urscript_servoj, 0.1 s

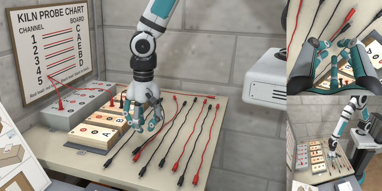R joints -31 32 121 0 27 38, 439 225 65, 0 0 -100, 99 -13 0, 34, tips 0 -25 146, 24 -8 147, 15 20 147, -15 20 146, -24 -8 147. Torso joints 767. Base. Camera 34 858 468, 50 -78 -38, -84 -54 0
servoj([-0.5329, 0.5655, 2.1090, 0.0027, 0.4687, 0.6654])
rq_move(200)
set_thumb([0.000, -0.025, 0.146])
set_index([0.024, -0.008, 0.147])
set_middle([0.015, 0.020, 0.147])
set_ring([-0.015, 0.020, 0.146])
set_little([-0.024, -0.008, 0.147])
set_torso([0.767])
set_base([0.000, 0.000, 0.0000])

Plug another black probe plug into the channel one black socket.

servoj([-0.5386, 0.5659, 2.1040, 0.0018, 0.4748, 0.6806])
set_little([-0.025, -0.008, 0.146])
set_base([0.000, 0.000, -0.0003])
